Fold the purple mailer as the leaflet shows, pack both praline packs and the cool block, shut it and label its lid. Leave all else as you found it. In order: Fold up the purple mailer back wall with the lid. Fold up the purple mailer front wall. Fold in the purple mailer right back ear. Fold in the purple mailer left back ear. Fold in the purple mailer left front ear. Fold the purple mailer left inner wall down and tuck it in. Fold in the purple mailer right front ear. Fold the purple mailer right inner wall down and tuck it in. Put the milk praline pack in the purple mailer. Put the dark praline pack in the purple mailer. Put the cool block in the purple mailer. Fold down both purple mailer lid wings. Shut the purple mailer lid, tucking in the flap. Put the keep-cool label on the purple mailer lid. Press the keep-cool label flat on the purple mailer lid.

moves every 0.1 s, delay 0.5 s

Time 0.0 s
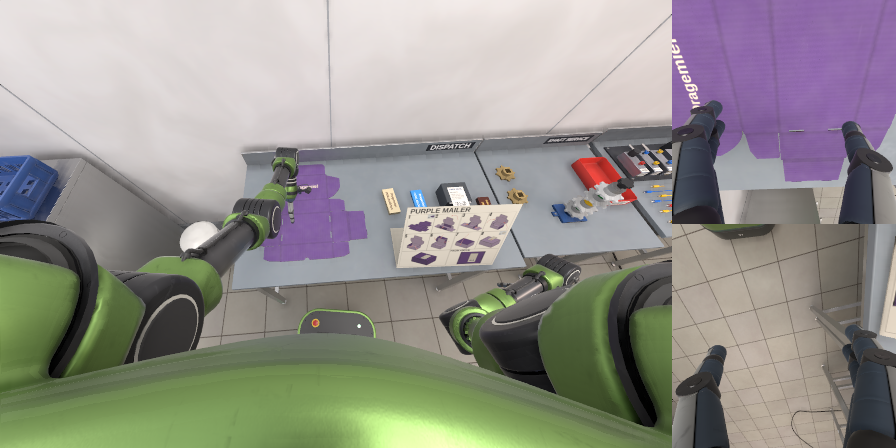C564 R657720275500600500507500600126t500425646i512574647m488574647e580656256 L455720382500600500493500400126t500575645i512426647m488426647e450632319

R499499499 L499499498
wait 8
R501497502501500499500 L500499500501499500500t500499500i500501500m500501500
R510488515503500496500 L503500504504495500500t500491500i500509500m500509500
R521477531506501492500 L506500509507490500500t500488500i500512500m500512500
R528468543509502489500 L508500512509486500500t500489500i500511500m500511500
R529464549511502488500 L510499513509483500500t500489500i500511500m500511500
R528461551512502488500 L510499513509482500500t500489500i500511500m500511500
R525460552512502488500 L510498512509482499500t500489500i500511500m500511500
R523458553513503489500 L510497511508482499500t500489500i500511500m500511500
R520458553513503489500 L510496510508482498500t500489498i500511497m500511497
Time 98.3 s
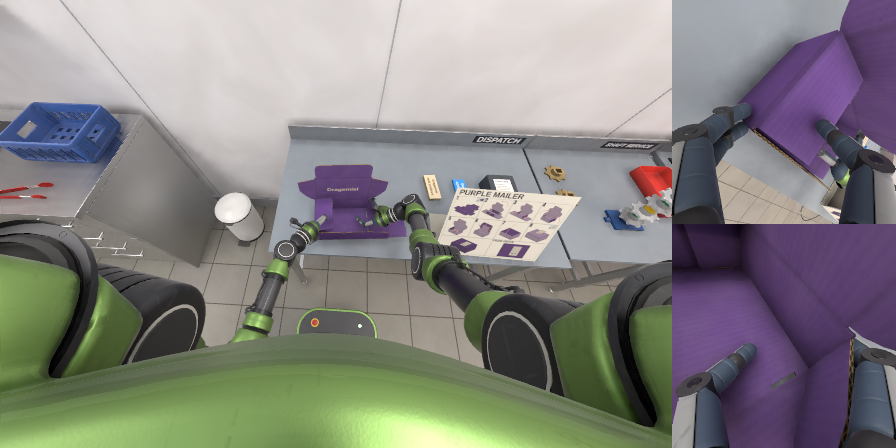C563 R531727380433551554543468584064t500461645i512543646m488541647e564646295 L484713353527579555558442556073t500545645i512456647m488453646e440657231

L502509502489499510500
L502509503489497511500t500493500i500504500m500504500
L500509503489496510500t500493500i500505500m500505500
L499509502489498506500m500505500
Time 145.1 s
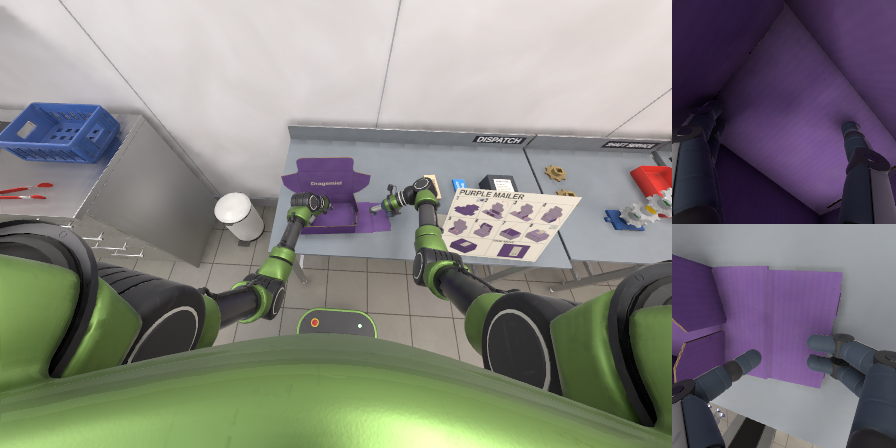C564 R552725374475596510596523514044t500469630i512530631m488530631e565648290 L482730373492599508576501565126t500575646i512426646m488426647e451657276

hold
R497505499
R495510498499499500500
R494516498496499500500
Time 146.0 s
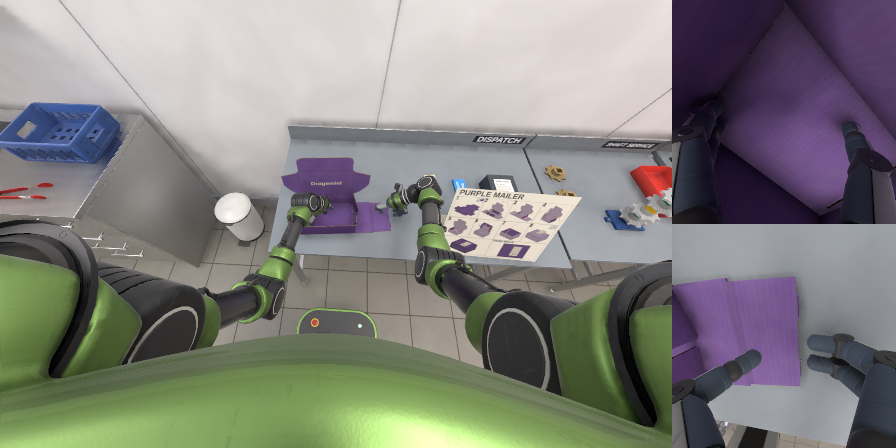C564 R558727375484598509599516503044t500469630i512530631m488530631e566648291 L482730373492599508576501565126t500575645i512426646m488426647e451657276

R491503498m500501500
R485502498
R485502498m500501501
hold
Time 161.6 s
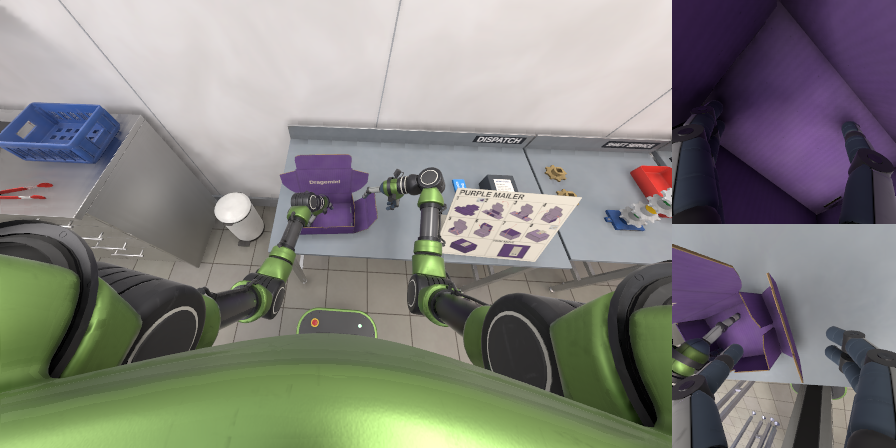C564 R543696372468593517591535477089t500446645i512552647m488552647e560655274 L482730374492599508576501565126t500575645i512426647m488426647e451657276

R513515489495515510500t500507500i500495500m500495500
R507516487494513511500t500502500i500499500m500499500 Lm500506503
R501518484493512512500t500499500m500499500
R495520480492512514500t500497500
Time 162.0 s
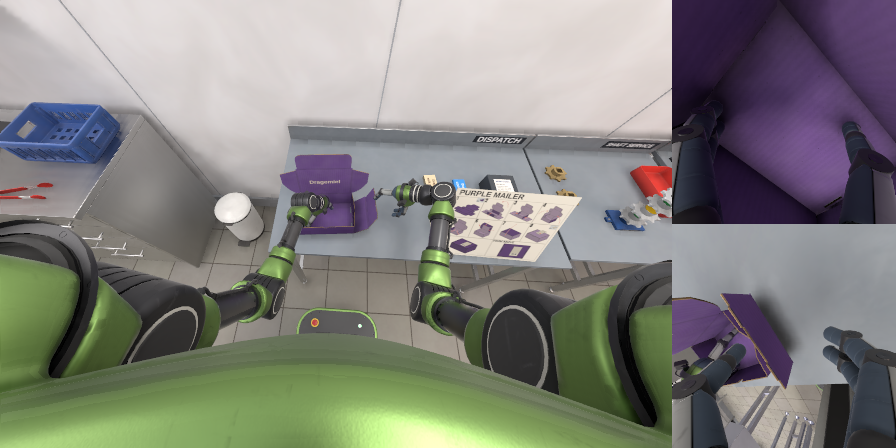C564 R553701370461590520578544455085t500449645i512550647m488551647e562657269 L482730374492599508576501565126t500575645i512426647m488426646e451657276

R492522477491512516500
R488522476490511517500
R485515480492509514500
R481504486
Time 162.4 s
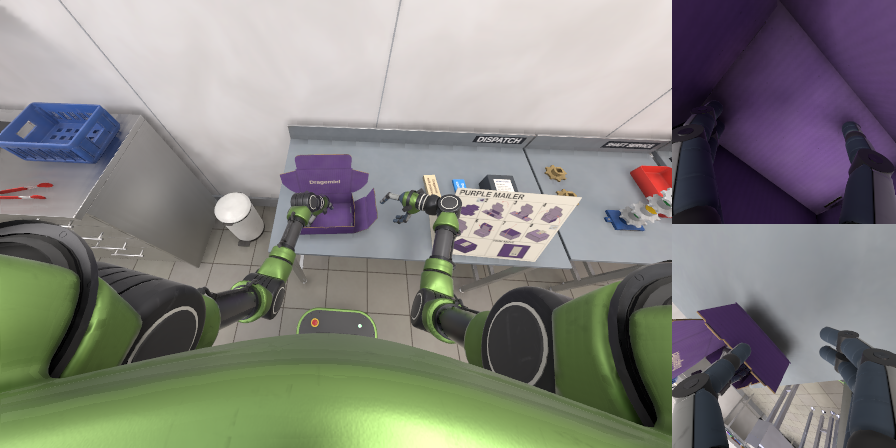C564 R556706366454586522564549441077t500454645i512547647m488547647e563658265 L482730374492599508576501565126t500575645i512426647m488426646e451657276

R479494493498503504500
R477487497 Lt500500501
R477485499
R477484499
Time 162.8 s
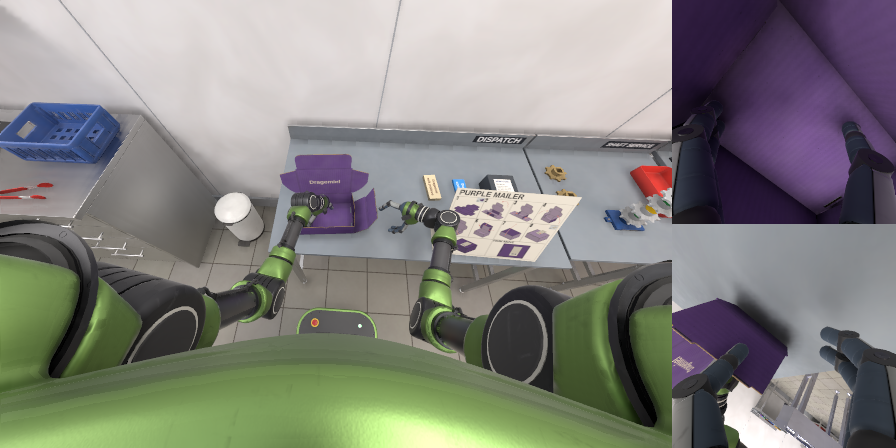C564 R553712359442579520546552428079t500451646i512548647m488548647e561659259 L482730374492599508576501565126t500575645i512426647m488426647e451657276

R476487499 Lm500506502
R476490499
R476494499
R475495499 Lt500500499
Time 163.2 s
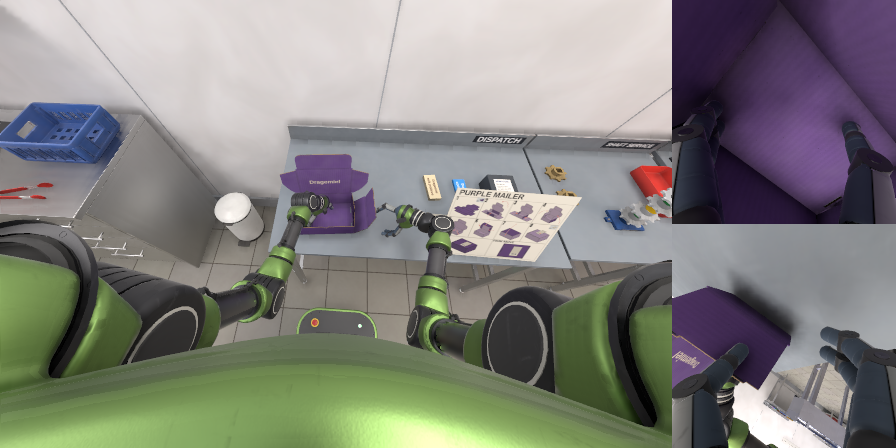C564 R547711357438576520540553425079t500451646i512548647m488548647e559660254 L482730374492599508576501565126t500575646i512426647m488426647e451657276

R475496499
R475495499
R474497499
R473500499
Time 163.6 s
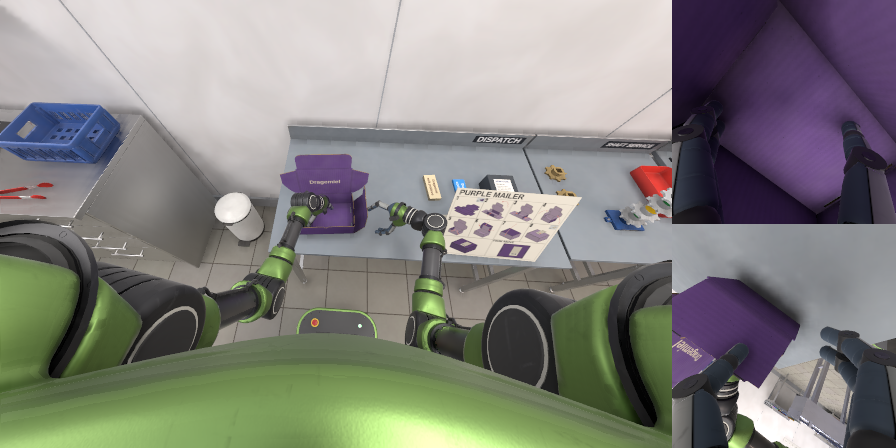C564 R539707357438576520540553425079t500451646i512548647m488548647e557660252 L482730374492599508576501565126t500575646i512426647m488426647e451657276

R471503498
R470505498
R472508501502498498500t500491500i500509500m500509500
R477512506506496495500t500487500i500510500m500510500
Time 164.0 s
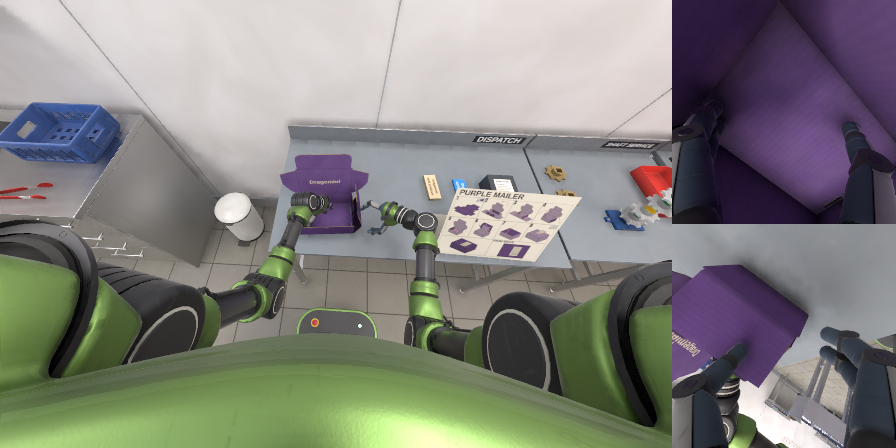C564 R531705357438576520540553425080t500451646i512548647m488548647e556660249 L482730374492599508576501565126t500575645i512426647m488426646e451657276

R482516511510495491500t500487499 Lt500499501
R485518513512494490500t500491499
R488516511511494491500t500495499 Lm500507503
R492510507507496494500
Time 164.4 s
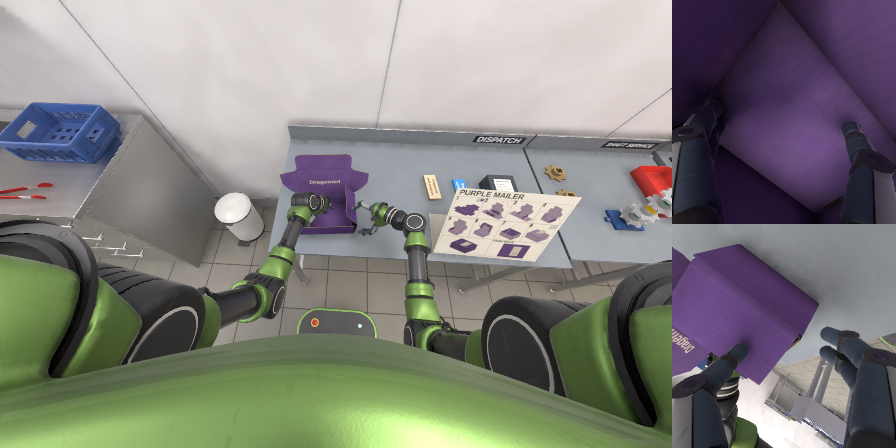C564 R522706357438576520540553425080t500451645i512548647m488548647e556660248 L482730374492599508576502565126t500575645i512426647m488426646e451657277

Rt500499500
Rt500501500
Rt500503501
Rt500504501 Lm500507502
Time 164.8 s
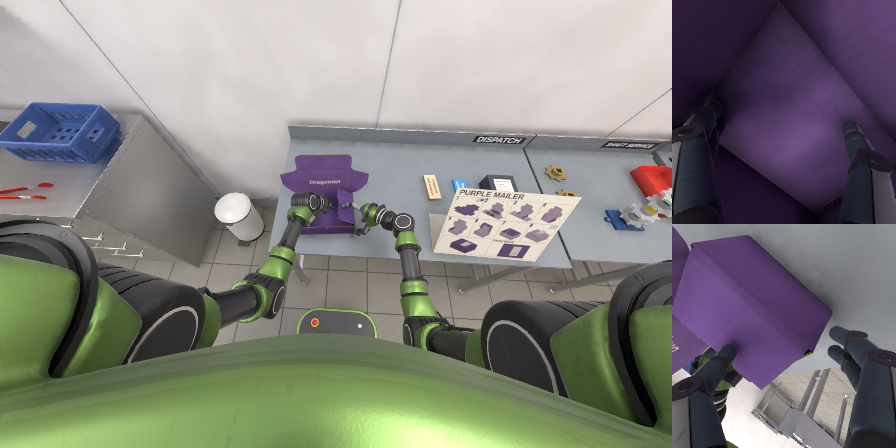C564 R517711360444579525549556433103t500437645i512557647m488557647e556660250 L482730374492599508576501565126t500575645i512426647m488426646e451657277

Rt500506501i500498500m500498500
R498502502t500505501i500497500m500497500
R497503503500500499500t500512502i500492501m500492501
R497504502499498496500t500521502i500485501m500485501
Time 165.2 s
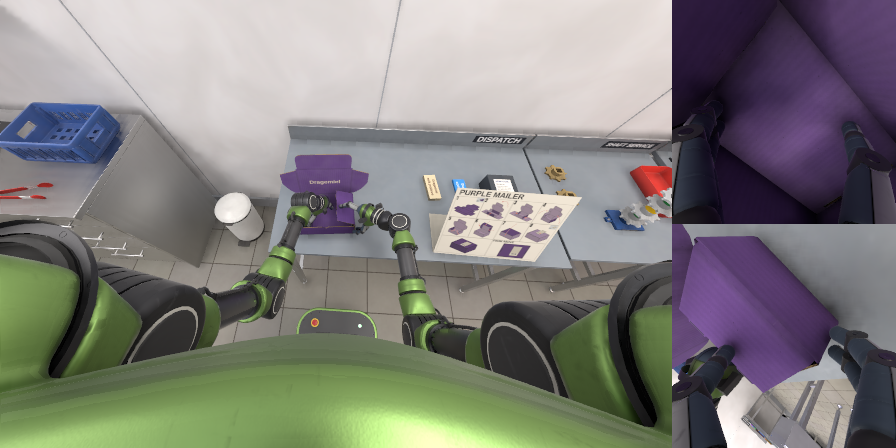C564 R515713361446580527553557437104t500436645i512557647m488557647e555660251 L482730374492599508576501565126t500575646i512426647m488426647e451657277

R497505500498496493500t500530500i500479500m500478500 Lm500507503
R497505499498495491500t500526498i500481499
R496504499498495490500t500523495i500479497m500477497
R496503500498495490500t500516496i500478497m500478497
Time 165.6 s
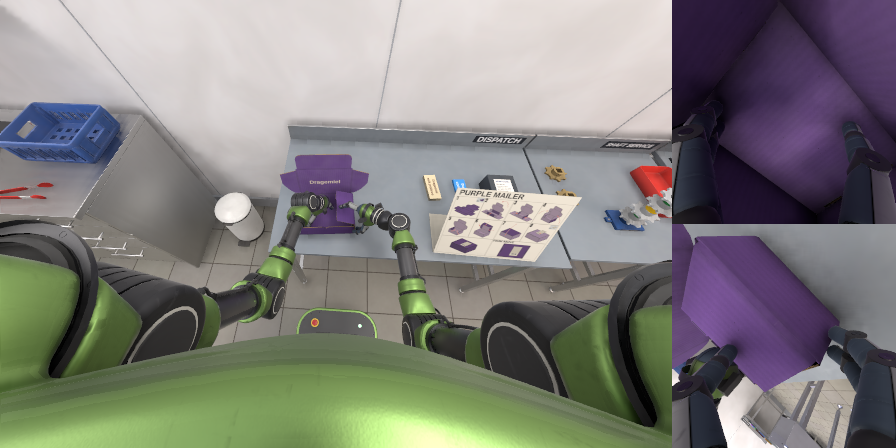C564 R515713362446580527553557437099t500439645i512555647m488555647e555660252 L482730374492599508576501565126t500575646i512426647m488426646e451657277

R495503500498495490500t500506499i500486499m500486499 Lm500508503
R495504500498497490500t500497501i500498500m500499500
R495505500499499489500t500496503i500500501m500502501
R496508500500501489500t500495502i500502501m500503501 Lt500499500
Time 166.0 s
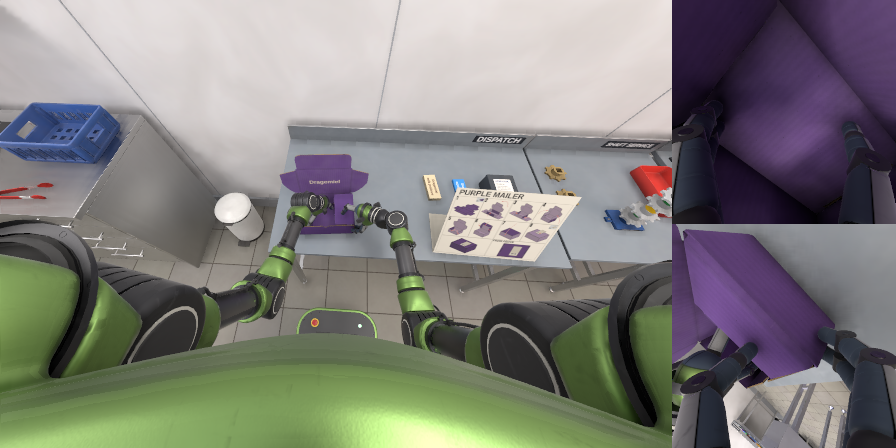C564 R515715362451584523560552438063t500464646i512544647m488544647e555660253 L481730374492599508576501565126t500575646i512426647m488426646e451657277

R497509499501502488500t500499501i500500501m500501500
R499510498501502489500t500498500i500501500m500502500
R500508498500502490500t500498500i500501500 Lm500508503
R500507497500502491500m500502500
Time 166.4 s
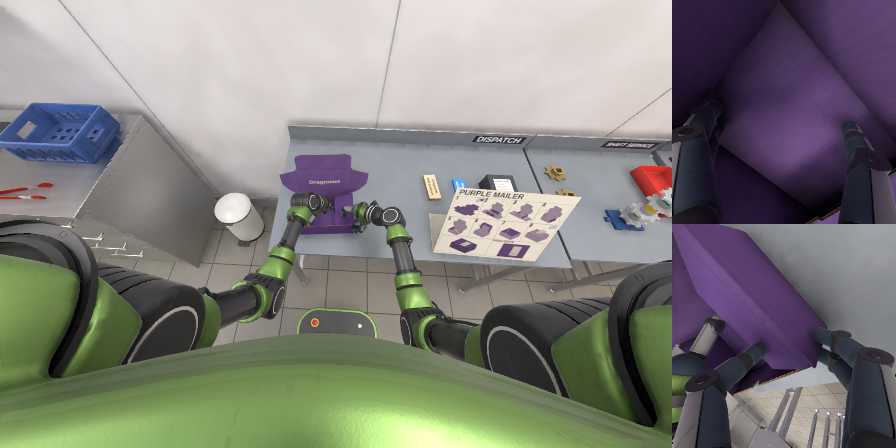C564 R514717361460590519568543440052t500470644i512540647m488539647e554660255 L481730374492599508576501565126t500575646i512426647m488426646e451657277

R500505498500502492500t500500499i500496499m500496500
R500505498500502492500t500501500
R500505498500502492500t500501500
R501505497500502492500t500500501i500495500m500495500
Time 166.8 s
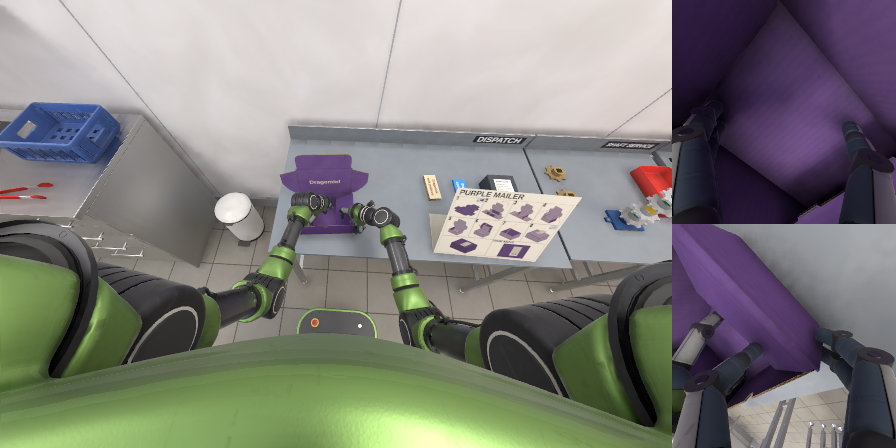C564 R514719361472594520572534439058t500467646i512542647m488542647e554660255 L482730374492599508576501565126t500575645i512426647m488426646e451657277

R501504497500502492500i500495500m500495499
R501504497500502492500i500495500m500495499
R502503498500502492500t500501500i500495500m500495500
R502503498500502491500i500495500m500495500 Lt500499501
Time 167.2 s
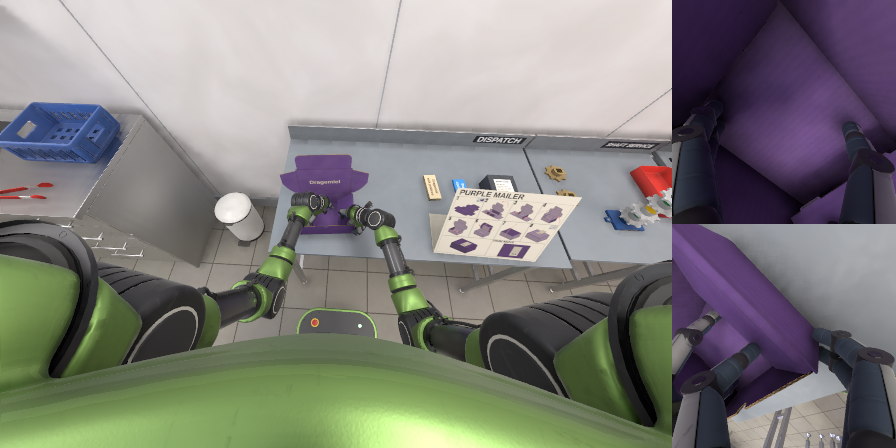C564 R514721360482596520573527438057t500465645i512539646m488539647e554660254 L482730374492599508576501565126t500575645i512426647m488426646e451657277

R502503497500501491500i500495500m500495500
R502503497500501492500t500501499i500495500m500495500
R502504497500502492500i500495500m500495500
R502503497500502492500t500501500i500495500m500495500 Lt500498501m500508503
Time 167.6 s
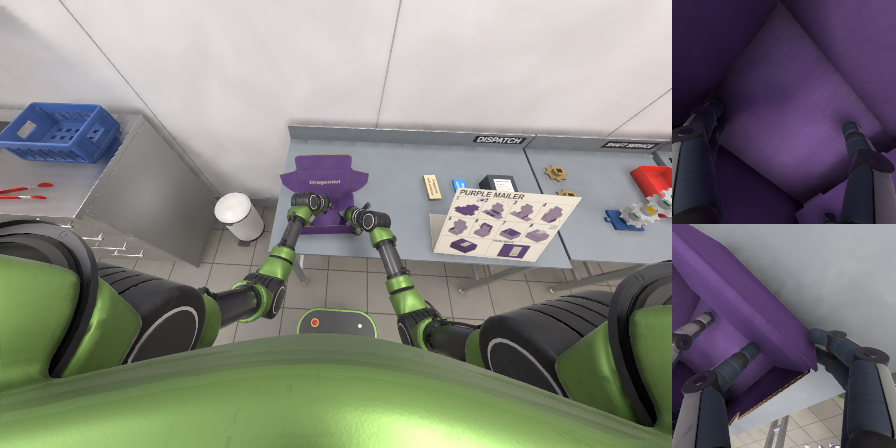C564 R515722359491597521574521436053t500464646i512534647m488534646e554660254 L482730374492599508576501565126t500575645i512426647m488426646e451657277

R502503497500502492500t500501500i500495500m500495500
R502503496500502492500t500501500i500495500m500495500
R503503497500502492500t500501500i500495500m500495500
R503503497500501494500t500501500i500495500m500495500
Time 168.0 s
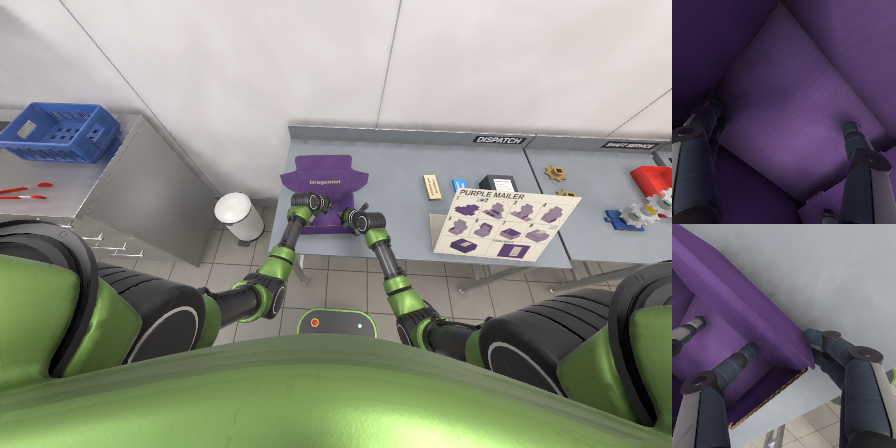C564 R516723359500598521575514435049t500463646i512529647m488529646e553660254 L482730374492599508576501565126t500575645i512426647m488426647e452657276

R503502497t500501500i500495500m500495500
R503502497t500501500i500495500m500495500
R503501496t500501500i500495500m500495500
R504501497t500501500i500495500m500495500
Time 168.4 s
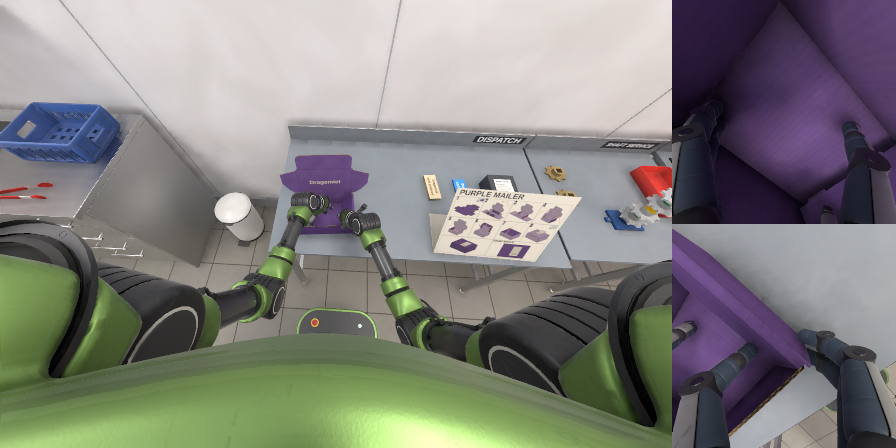C564 R517724358509597521574508433044t500462646i512523647m488523646e553660254 L482730374492599508576501565126t500575646i512426647m488426647e451657276

R503501497t500501500i500495500m500495500
R503501498t500505499i500497499m500498499
Rt500507499i500497499m500498499
Rt500508499m500498499 Lt500498500
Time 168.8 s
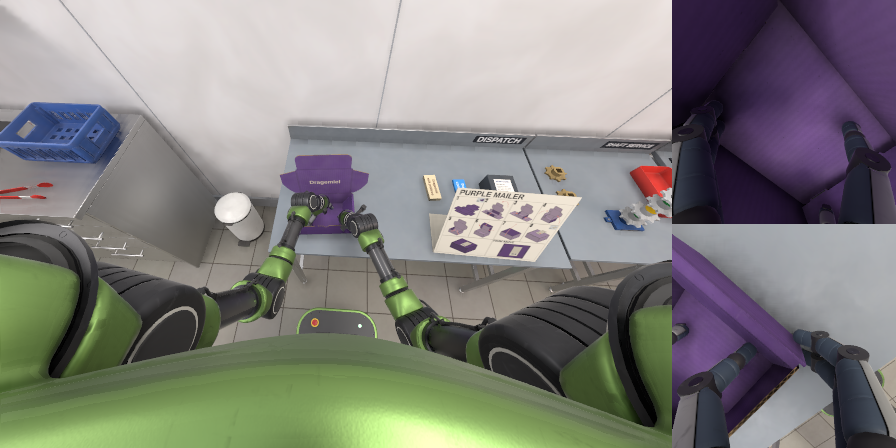C564 R518725357513597521574505433040t500460646i512518647m488517646e553660253 L482730374492599508576501565126t500575646i512426647m488426647e452657277

Ri500498499
Ri500498499
R500500499500500501500t500506500i500497500m500498500
R501500499500500507500i500498500 Lt500498501
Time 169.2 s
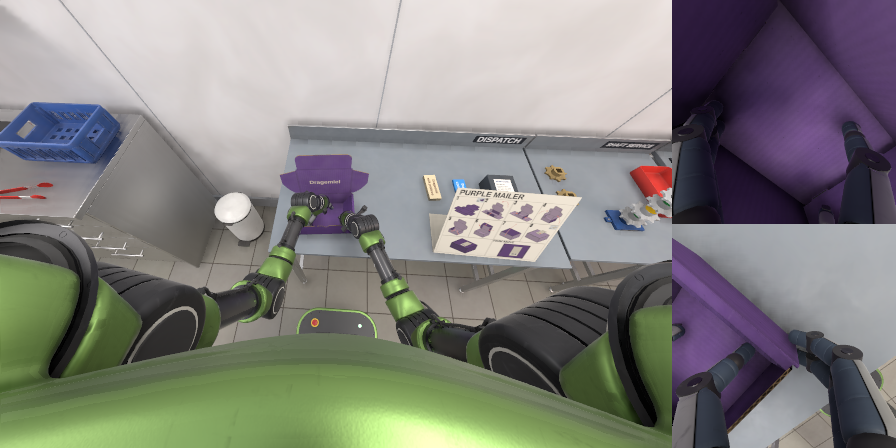C564 R518725356513597521574505433036t500459645i512513646m488513646e553660252 L482730374492599508576501565126t500575646i512426647m488426647e452657276

R502500499500500513500t500506500i500497500m500498500
R503500500500500518500t500507499i500495498m500497499 Lm500509504
R504500500500500521500t500508499i500494498m500496499
R504500500499500522500t500508499i500494498m500495499
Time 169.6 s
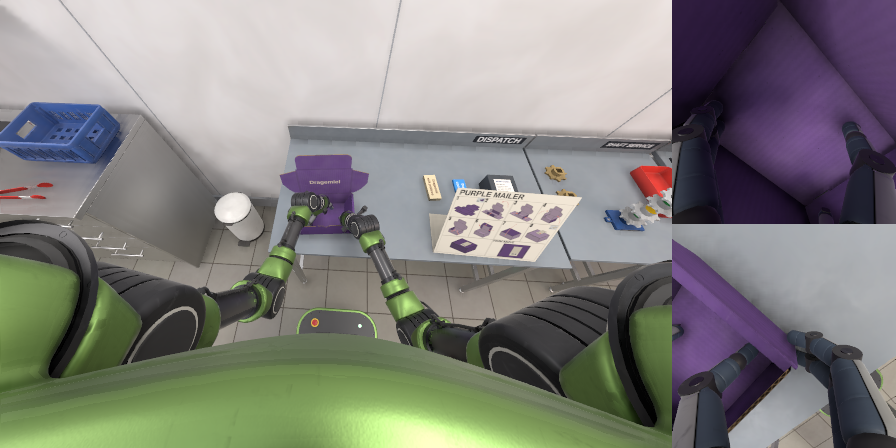C564 R519725356513597521574505433032t500463645i512512646m488511645e553660252 L482730374492599507576502565126t500575645i512426647m488426646e451657276

R503500501499501521500t500508498i500493498m500495498 Lt500498502m500509503
R502500501500501518500t500509498i500493498m500494498
R501500501500500512500t500509498i500492498m500493498
R499501500500500501500t500510498i500491497
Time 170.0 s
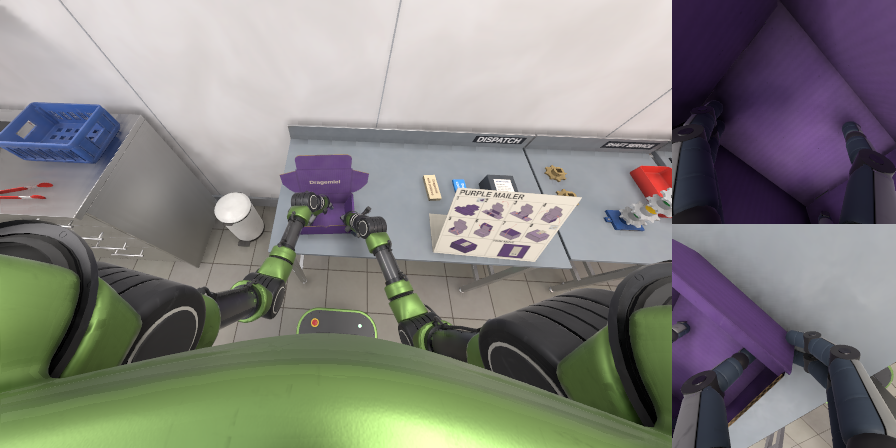C564 R519725356500598521573515433027t500466645i512510646m488509645e554660251 L482730374492599508576502565126t500575645i512426647m488426647e452657277

R497501500500500489500t500511498m500492497
R496502500501501481500t500512497i500490496
R495503501501501477500t500513497m500492496 Lt500498500
R495504501501501476500
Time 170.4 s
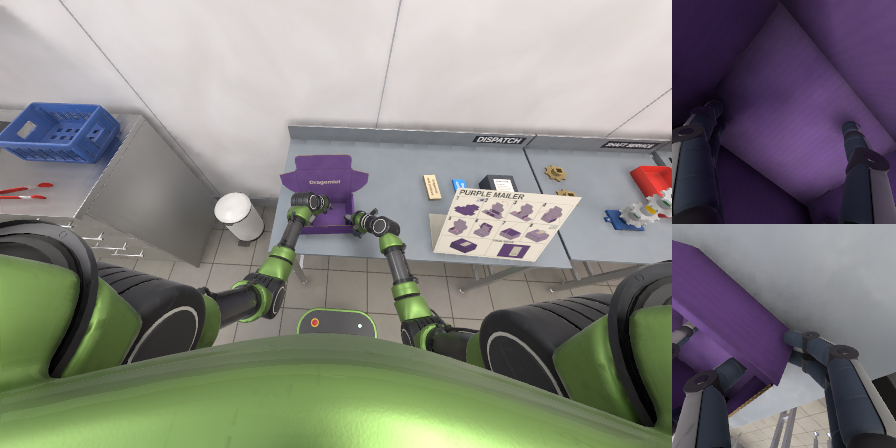C564 R519725356478595520568530433022t500469645i512509645m488508645e555660249 L482730374492599508576501565126t500575646i512426647m488426647e451657277

R496504501501500476500t500513497i500488495m500490496 Lm500508502
R497504501501500482500
Rt500513497i500485493 Lt500497501
Ri500483492m500489495
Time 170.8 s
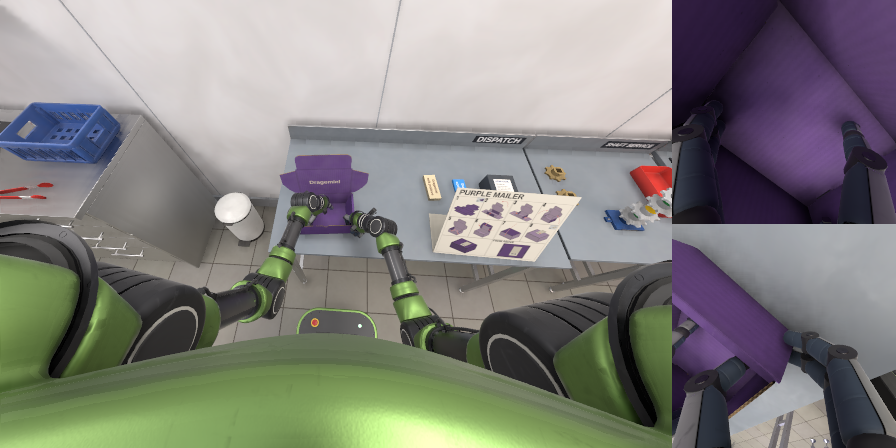C563 R519725356488597520571523433020t500470645i512508645m488507645e555660250 L482730374492599508576501565126t500575646i512426647m488426647e451657277

hold
Rt500514497i500481491m500487494 Lm500508503
hold
R501502501t500515496i500480490m500486494
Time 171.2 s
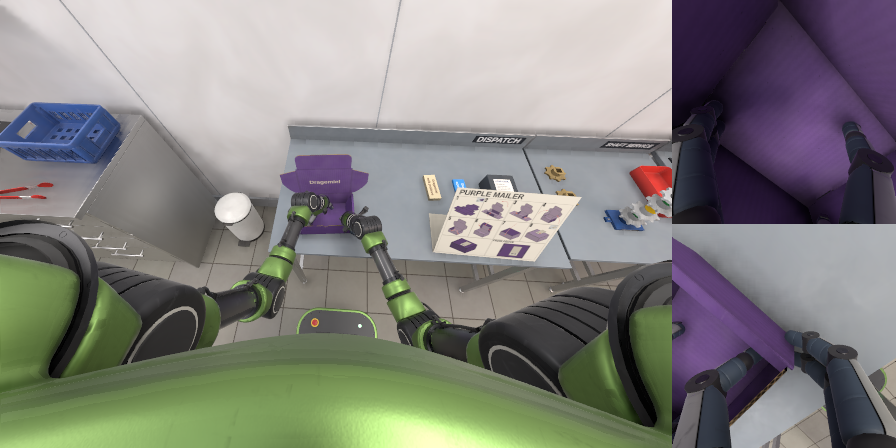C563 R518725356511597521574507433019t500472644i512510646m488506645e554660252 L482730374491599508576501565126t500576645i512426647m488426646e452657277

R501500501
R500499501t500517495i500479489m500485493
Lm500509504
R501499501500501502500t500518495i500478488m500484492 Lt500497502
R502499501500501509500 Lm500509504
R503499501500501515500
R503499501500501519500
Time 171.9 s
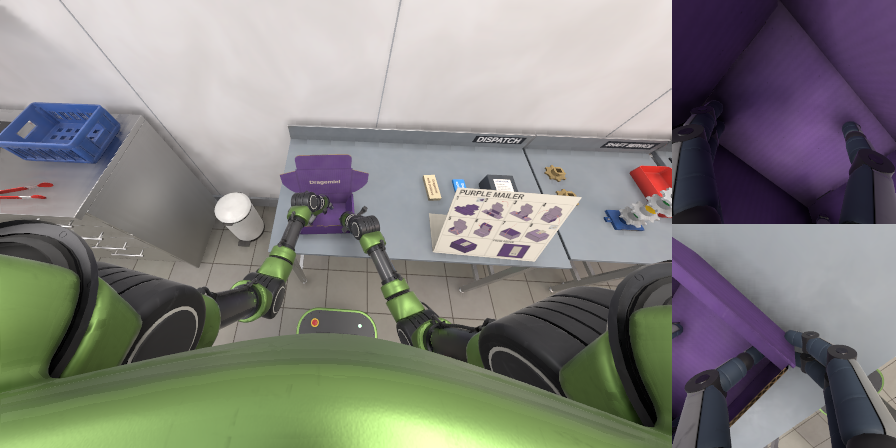C563 R518725356512597521574505433018t500473643i512509647m488506645e553660252 L482730374492599508576501565126t500575645i512426647m488426646e451657277

R503499502500501521500
R503499502500501522500
R502499502500501520500t500520494 Lt500497501
R501499502500501516500
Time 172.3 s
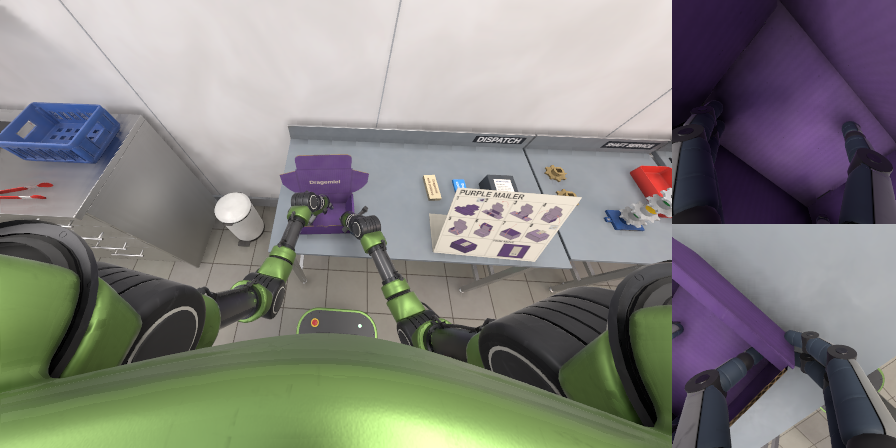C564 R518725356509597521574507433018t500473643i512509646m488506645e554660251 L482730374492599508576501565126t500575646i512426647m488426647e451657277

R499500502501501507500t500520493i500484493m500486493
R497500502501501495500
R495500502501500485500
R494501502501500479500
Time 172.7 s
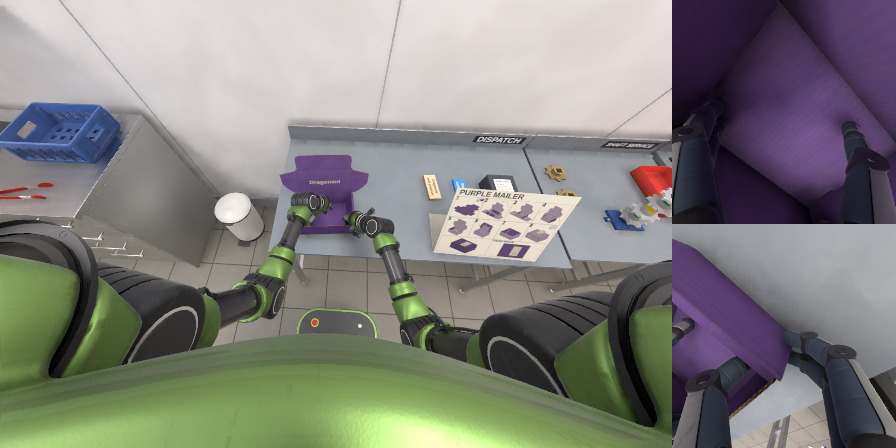C564 R519725356488597520571523433017t500472644i512507645m488505645e555660250 L482730374492599508576501565126t500575646i512426647m488426647e451657277

R494502502502500477500
R495503501502501476500 Lt500498501
R496503502502501480500 Lm500509503
R497503502501501487500t500514495i500483491 Lm500509502
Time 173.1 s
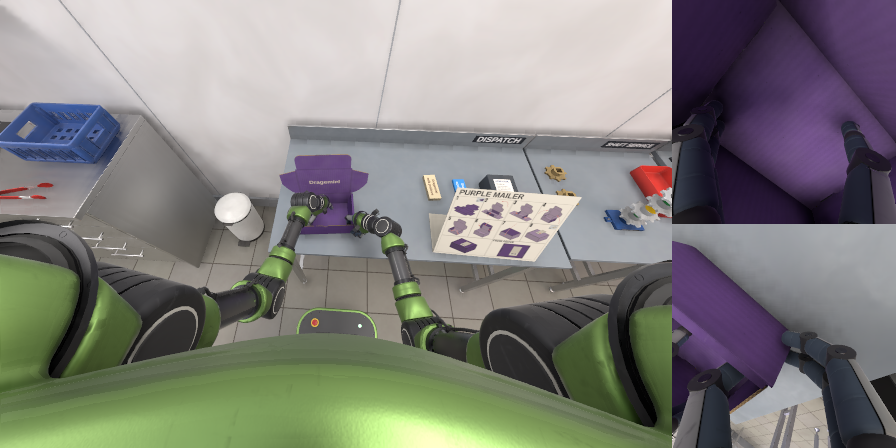C564 R519726356478596520568529433014t500474644i512506645m488504645e555660249 L481730374492599508576501565126t500575646i512426647m488426647e451657277

hold
R499503502501500497500t500512496i500481489
Lt500497501
Lm500509503
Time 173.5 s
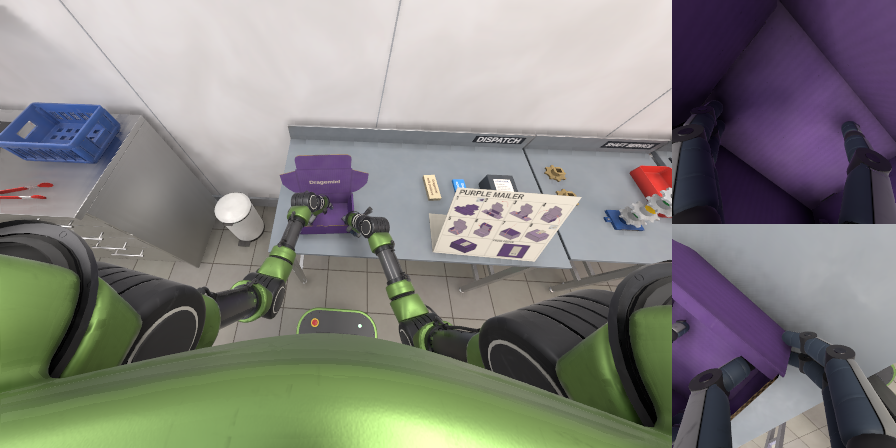C563 R519726356502598520573513433010t500478642i512507646m488504644e554660251 L482730374492599508576501565126t500575646i512426647m488426647e451657277

hold
R499502501
R500502499 Lm500509504
R500501497
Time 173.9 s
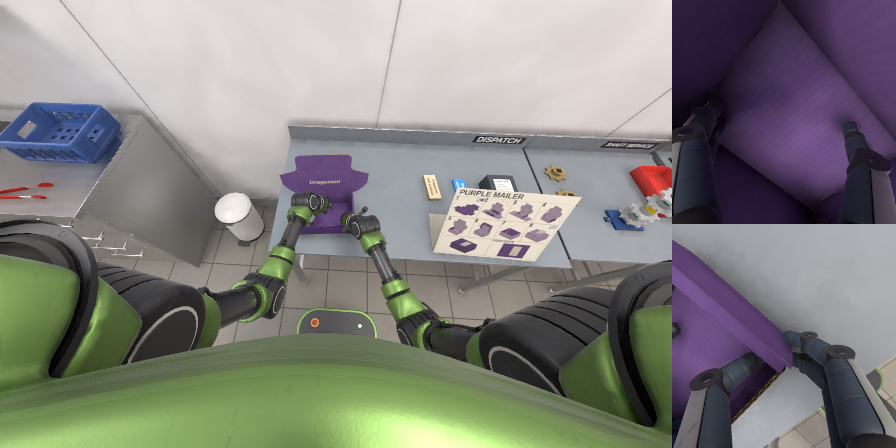C563 R519726356512597521574505433009t500479642i512507646m488504644e553660252 L482730374492599508576501565126t500576645i512426647m488426646e451657277

R500501495 Lt500496501
R500500495
R500500496500501500500 Lt500497501
R501499498499501506500i500481489m500489494
R501498499499501513500
R502498501499500518500
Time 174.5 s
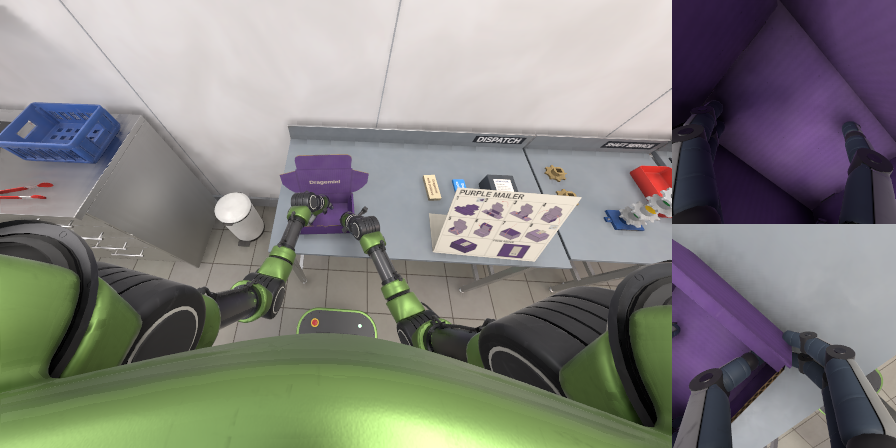C564 R519726355513597521574505433009t500479642i512507646m488503644e553660252 L482730374492599508576501565126t500575645i512426647m488426646e451657277

R503498501500500520500 Lm500511504
R503498502500501521500
R502498503500501521500
R501498504500501518500
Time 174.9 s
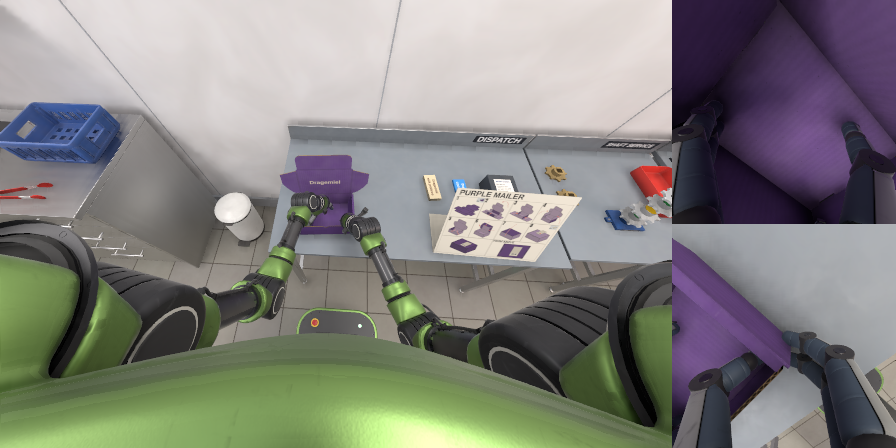C564 R519725354511597521574506433009t500478642i512506646m488502644e554660250 L482730374492599508577501564126t500575645i512426647m488425646e451657276

R500499505500501515500i500484491m500490495
Rt500514495i500486493m500489494
R498498503501500504500 Lt500498502
R497499502501500495500 Lm500511504
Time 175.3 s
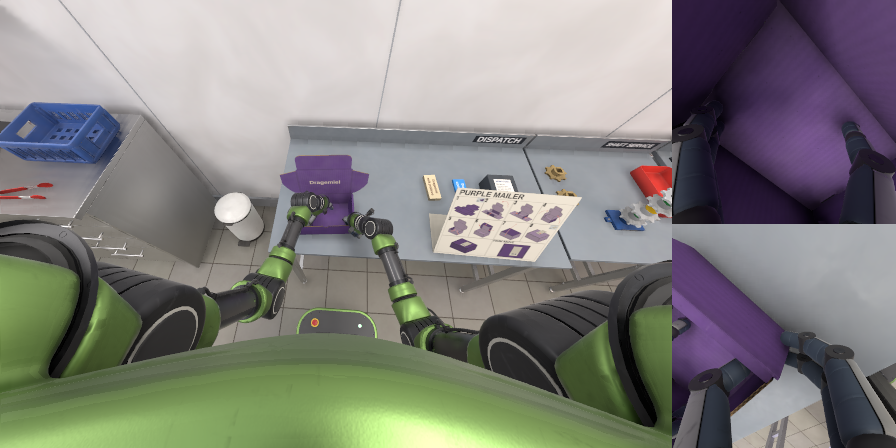C564 R519726354491598520571520433009t500478642i512505645m488502644e555660248 L482730374492599508577501564126t500575645i512426647m488425646e451657276

R495499501501500486500
R494500501501500480500
R494501502502500477500 Lt500497501
R494502502502500476500
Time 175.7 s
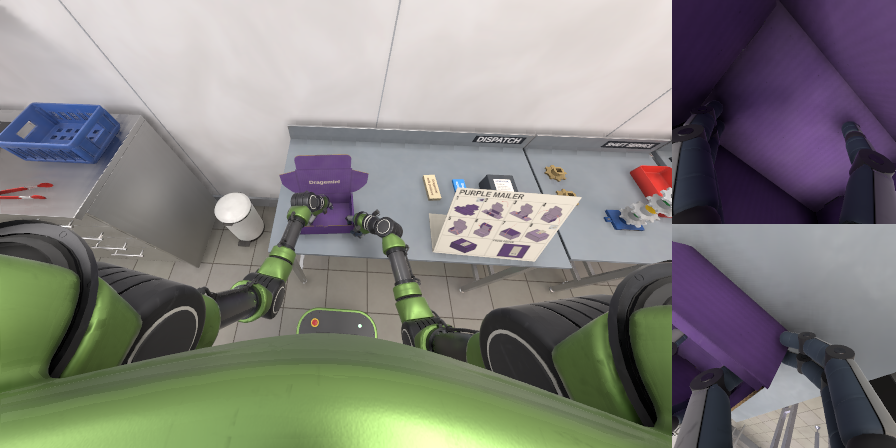C564 R520726355475595519566532432007t500479642i512504644m488502644e555660249 L481730374492599508576501565126t500575645i512426647m488425646e451657277

R494502502502501476500m500490495
R495501502502501483500
R496501503501501490500t500508497m500491496 Lt500497501
hold
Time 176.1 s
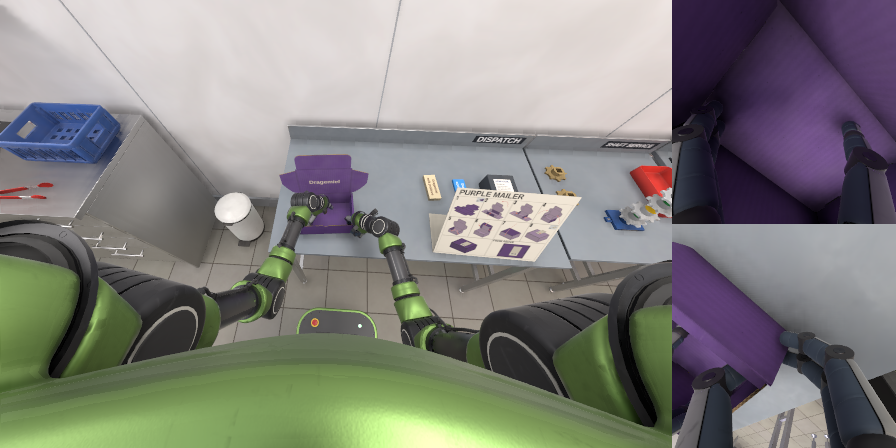C564 R520726355485597519570524433004t500482642i512504644m488502643e555660250 L481730374492599508576501565126t500575646i512426647m488426647e451657277

Rt500507498i500486492
Ri500485492 Lm500511503
hold
L500501495t500497501
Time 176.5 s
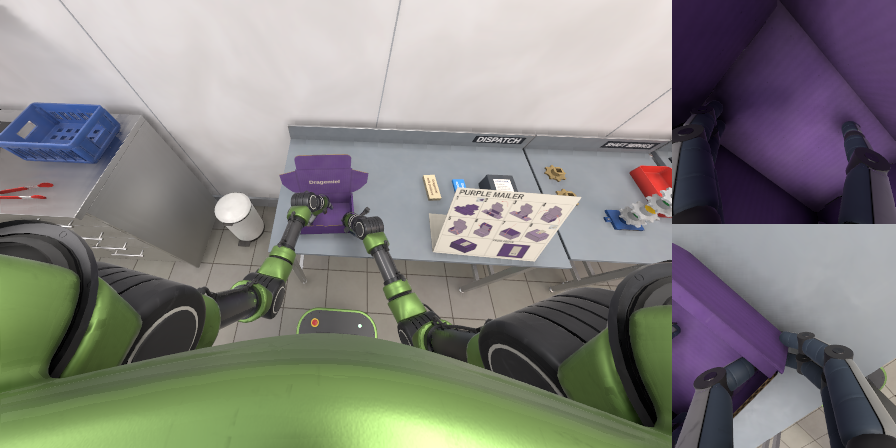C563 R519726355510597521574507433001t500484641i512504644m488500642e553660252 L481730374491599508576501565126t500575646i512426647m488426647e451657277

L500487495
L500471496t500490500i500508500m500511501
Rt500507497m500493497 L500456499t500490500i500511500m500503499
R500501498 L500447499t500496499i500504500m500499498
L500445498t500497499i500504499m500500498
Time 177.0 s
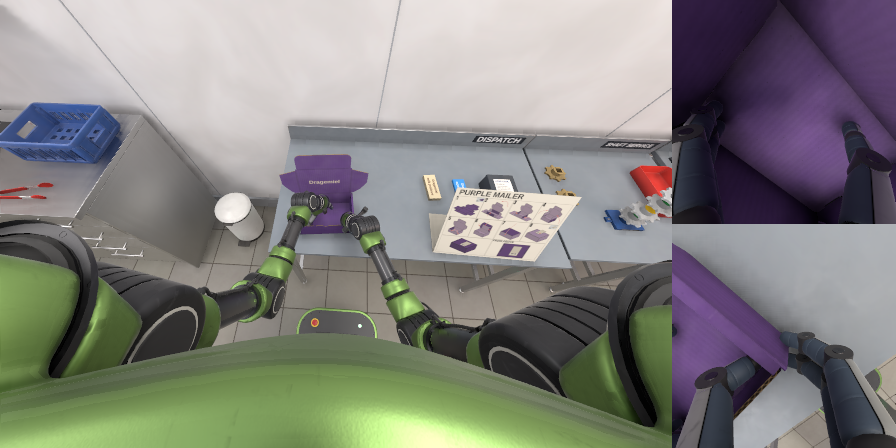C563 R519726355513597520574504433001t500485641i512504645m488500642e553660252 L481730374491599508576501565126t500575645i512426647m488426646e451657277

Rm500495498 L510449502502501499500t500490500i500510500m500510499
L528457508506502499500t500488500
Rt500503499i500491495m500500501 L545465513509503498500t500488500i500512500m500511500
Rt500504499m500499500 L556469514511504497500t500498500i500502500m500502500
